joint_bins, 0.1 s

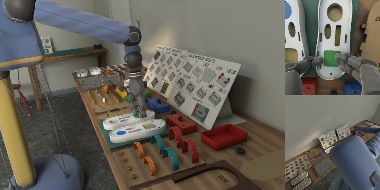R joints 93 96 -115 88 -68 -1 1, 433 -900 26, 0 -1 -100, 16 99 -1, 36, tips 0 -37 159, 15 14 160, -15 31 160. Torso joints 782. Base. Camera -34 -1858 474, 43 84 -32, 87 -48 -9

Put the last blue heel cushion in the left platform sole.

128 128 128 128 128 128 128 58 128 128 128 128 127 128 128 128 128 128 128 128 128
